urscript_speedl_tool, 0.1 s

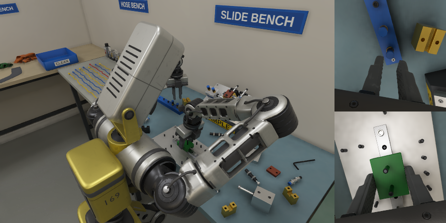R 42 605 660, -17 97 20, 77 0 63, 44. L 20 563 987, 0 100 0, 99 0 17, 22. Base. Camera 659, -3 55 83, 100 6 0

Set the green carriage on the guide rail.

speedl(in_tool([-0.004, -0.010, 0.019, 0.00, 0.00, 0.00]), a=5) # right
rq_move(178) # right
speedl(in_tool([0.000, 0.000, 0.000, 0.00, 0.00, 0.00]), a=5) # left
rq_move(205) # left
set_base([0.000, 0.000, 0.00])
